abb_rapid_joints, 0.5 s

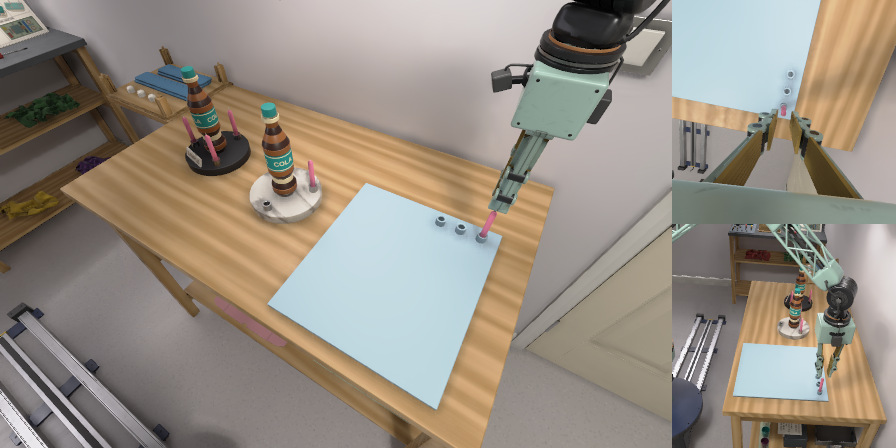R joints 21 49 82 0 49 65, 876 -319 143, 0 0 -100, 100 7 0, 26. Torso joints 151. Camera 365 -294 567, 53 36 -76, 53 -85 -3
MoveAbsJ [20.7,48.7,82.0,0.1,49.2,65.5], vmax, fine, tool0;
g_MoveTo 25.8;
Set_torso [151.1];

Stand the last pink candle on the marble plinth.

MoveAbsJ [20.7,51.4,83.1,0.1,45.4,65.5], vmax, fine, tool0;
